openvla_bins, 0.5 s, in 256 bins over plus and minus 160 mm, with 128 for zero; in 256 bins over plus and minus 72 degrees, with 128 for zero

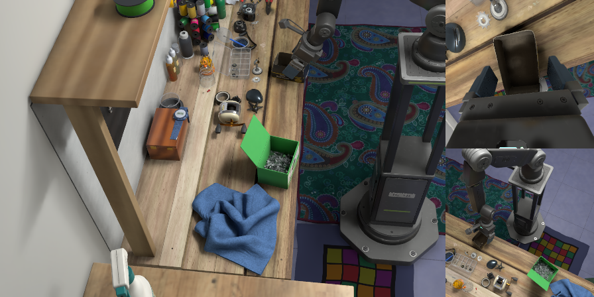R 225 -271 1718, -39 45 81, 36 -73 58, 94. Camera 1254, -9 -61 -79

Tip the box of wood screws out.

158 103 77 128 123 132 255
